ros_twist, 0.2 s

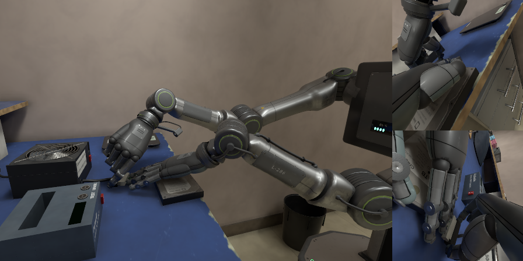R 953 -192 767, 55 -17 -82, 29 96 0, 33, tips 18 21 148, 19 90 149, 7 54 74, -12 50 67, -26 50 61. L 801 -136 712, 11 -12 -99, -81 57 -17, 54, tips 65 -108 81, 42 -174 111, 7 -187 116, -27 -175 112, -58 -146 99. Camera 920 376 1049, -31 -91 -27, -95 32 2

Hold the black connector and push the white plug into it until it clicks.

right_twist: {linear: {x: -0.001, y: -0.001, z: -0.006}, angular: {x: 0.00, y: 0.00, z: 0.00}}
right_gripper: {position: 0.018}
right_thumb: {thumb_x: 0.000, thumb_y: 0.000, thumb_z: 0.000}
right_index: {index_x: 0.000, index_y: 0.000, index_z: 0.000}
right_middle: {middle_x: 0.000, middle_y: 0.000, middle_z: 0.000}
right_ring: {ring_x: 0.000, ring_y: 0.000, ring_z: 0.000}
right_little: {little_x: 0.000, little_y: 0.000, little_z: 0.000}
left_twist: {linear: {x: 0.014, y: -0.005, z: 0.004}, angular: {x: 0.00, y: 0.00, z: 0.00}}
left_gripper: {position: 0.054}
left_thumb: {thumb_x: 0.000, thumb_y: 0.000, thumb_z: 0.000}
left_index: {index_x: 0.000, index_y: 0.000, index_z: 0.000}
left_middle: {middle_x: 0.000, middle_y: 0.000, middle_z: 0.000}
left_ring: {ring_x: 0.000, ring_y: 0.000, ring_z: 0.000}
left_little: {little_x: 0.000, little_y: 0.000, little_z: 0.000}
